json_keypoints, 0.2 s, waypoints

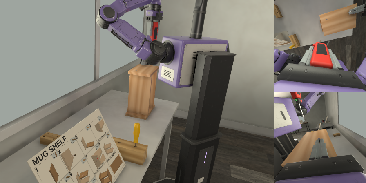R 490 39 1098, -67 74 -5, 74 67 0, 3. L 247 150 1337, 1 0 -100, 28 -96 0, 46. Base. Camera -866 910 1458, 80 -49 -34, -50 -86 7
{"right": {"points": [570.1, -49.9, 1103.9, 481.0, 31.2, 1098.2, 498.0, 46.6, 1098.1]}, "left": {"points": [245.6, 149.9, 1457.3, 256.3, 118.4, 1337.4, 237.9, 181.8, 1337.2]}, "base": [0.0, 0.0, 0.000]}

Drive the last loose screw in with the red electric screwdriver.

{"right": {"points": [570.3, -50.1, 1102.3, 480.6, 30.3, 1096.5, 498.9, 46.9, 1096.5]}, "left": {"points": [245.7, 149.6, 1458.2, 255.0, 123.0, 1338.2, 239.3, 176.7, 1338.2]}}
